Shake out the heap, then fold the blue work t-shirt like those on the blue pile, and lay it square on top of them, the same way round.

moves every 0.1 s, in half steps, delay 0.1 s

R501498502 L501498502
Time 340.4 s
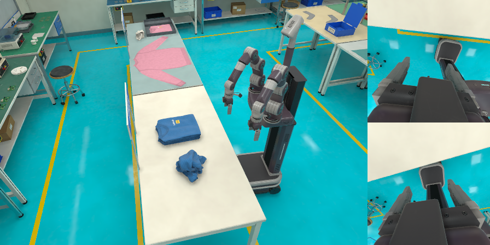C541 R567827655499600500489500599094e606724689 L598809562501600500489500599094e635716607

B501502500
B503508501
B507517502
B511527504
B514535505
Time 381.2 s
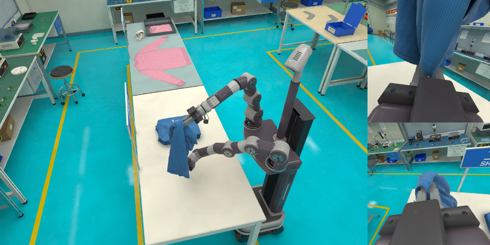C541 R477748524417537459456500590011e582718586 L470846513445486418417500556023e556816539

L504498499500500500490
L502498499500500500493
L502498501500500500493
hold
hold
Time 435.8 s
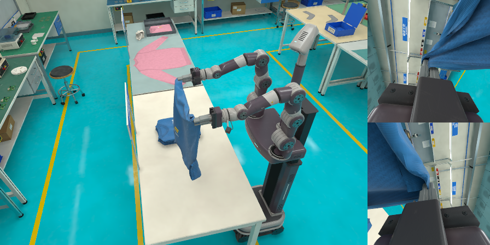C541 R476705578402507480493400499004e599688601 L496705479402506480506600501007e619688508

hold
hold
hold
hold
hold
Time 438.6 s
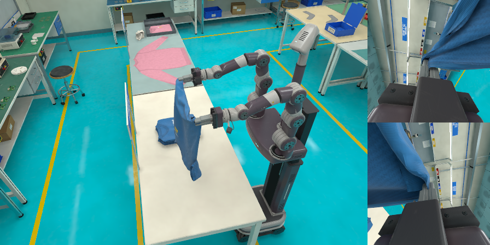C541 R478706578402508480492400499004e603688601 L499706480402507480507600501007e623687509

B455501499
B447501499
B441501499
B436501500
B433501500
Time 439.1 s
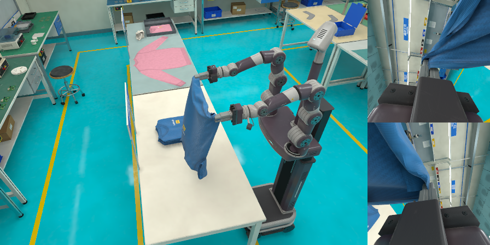C541 R504705583402507480493400499004e628688606 L524705485402506480506600501007e648687513

B431501500
B429502499
B429502499
B432502499
B435501500
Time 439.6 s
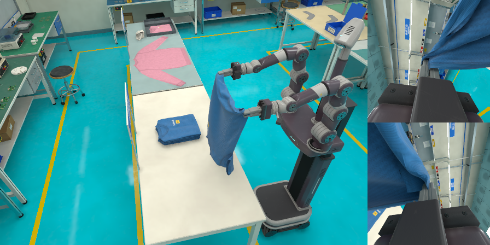C541 R541705590402507480493400499004e664688613 L561705492402506481506600501007e684688520

B439501500
B445501500
B451501499
B459501499
B467501500
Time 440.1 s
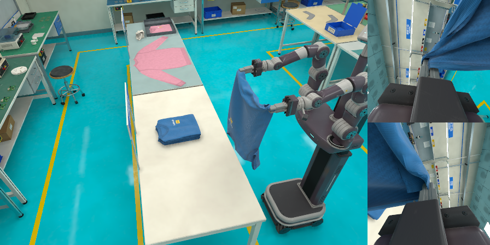C541 R572705596402507481493400499004e695688618 L592705498402506481506600501007e714688525

B476500500
B486500500
hold
R492502500
hold
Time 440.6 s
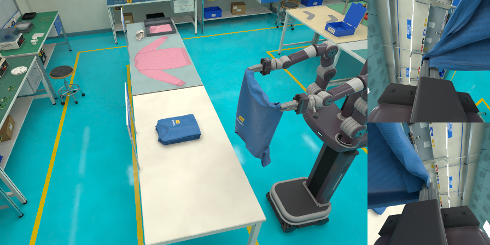C541 R584705598402507481493400499004e706688620 L604704500402506481506600501007e725688527

hold
hold
hold
hold
hold
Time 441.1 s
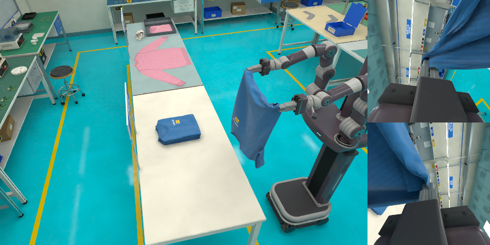C541 R582705598402507481493400499004e706688620 L602705500402506481506600501007e725688527

hold
hold
hold
hold
hold
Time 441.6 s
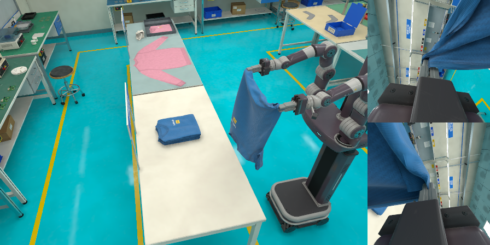C541 R582705598402507481493400499004e706688620 L602705500402506481506600501007e725688527

hold
hold
hold
hold
hold
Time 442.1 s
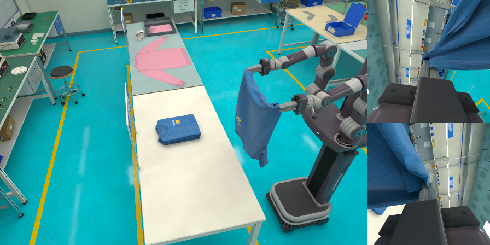C541 R582705598402507481493400499004e706688620 L602705500402506481506600501007e725688527

hold
hold
hold
hold
hold
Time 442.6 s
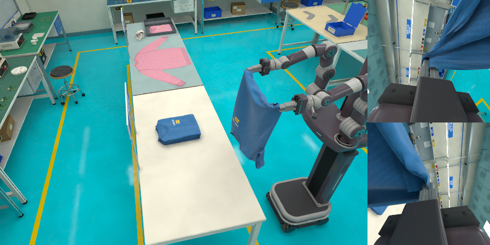C541 R582705598402507481493400499004e706688620 L602705500402506481506600501007e725688527

hold
hold
hold
hold
hold
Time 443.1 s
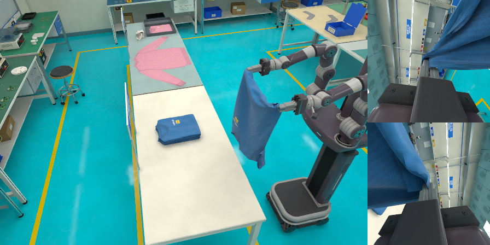C541 R582705598402507481493400499004e706688620 L602705500402506481506600501007e725688527

hold
hold
hold
hold
hold
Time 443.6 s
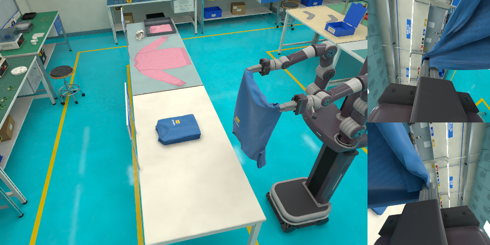C541 R582705598402507481493400499004e706688620 L602705500402506481506600501007e725688527

hold
hold
hold
hold
hold
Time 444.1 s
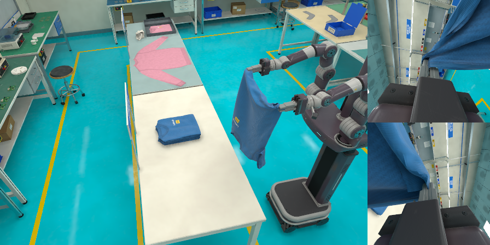C541 R582705598402507481493400499004e706688620 L602705500402506481506600501007e725688527

hold
hold
hold
hold
hold
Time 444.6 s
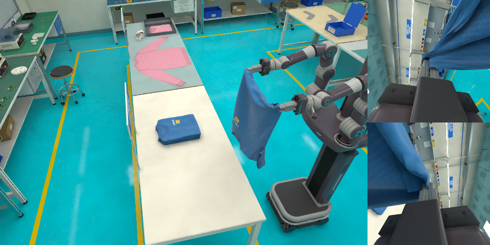C541 R582705598402507481493400499004e706688620 L602705500402506481506600501007e725688527

hold
hold
hold
hold
hold
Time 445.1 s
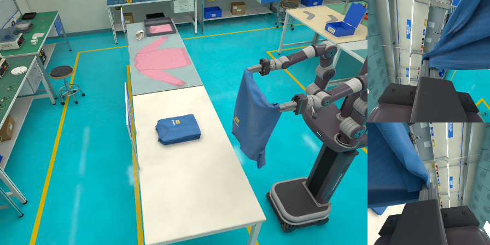C541 R582705598402507481493400499004e706688620 L602705500402506481506600501007e725688527

R510518503501500498500 L510512503499500498500
R517542505501500496500 L517530505
R526564505502502494500e508496502 L526548505497498495500
R531578507502502494500e502494501 L529560506496498493500e506498502
R531586507504502493500e500498500 L529566506494498492500e506498502
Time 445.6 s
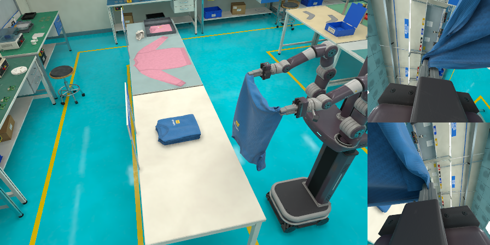C541 R586715599402510481490401499004e707688620 L606713500402509480509600499007e727687528

R529590508504502493500 L527570507494498492500e502500501
R527592507503502490500 L525572507496498493500
R526590505503502490500 L524572504496498493500
R524592504504500486500 L520574503495500488500
R522594504502500484500 L516578502497502487500
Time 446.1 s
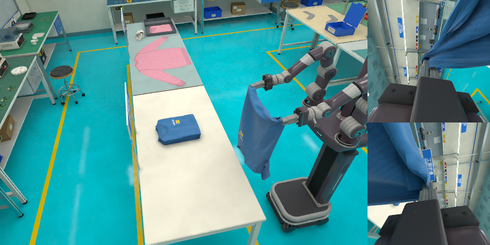C541 R593740600403518483482402497004e704689620 L612732502404515478516599495007e727687528

R519594505503500482500 L514580502498502485500
R517596505503500480500e453504491 L514582502498500485500e485506496
R517594505503500480500e470500496 L514582502498500485500e463506492
R518594503505500483500e446514492 L512582503498502485500e474500495
R518594503505500483500e439516489 L510584503498502485500
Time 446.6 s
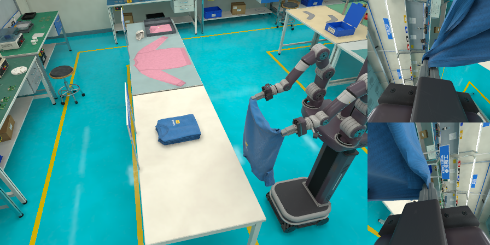C541 R597765601407534483466406494004e695691618 L616754503406527479529595492007e720689526

R514594502503500482500e464510494 L508584500498502485500e443512489
R506590502503500482500e437528489 L500586500496502484500e463502492
R499588502502500484500e454514494 L490588497494504486500e422526483
R496588501504500486500e423538487 L482590497493504488500e442514486
R492586498503500488500e447520490 L478592496493504488500e408540479
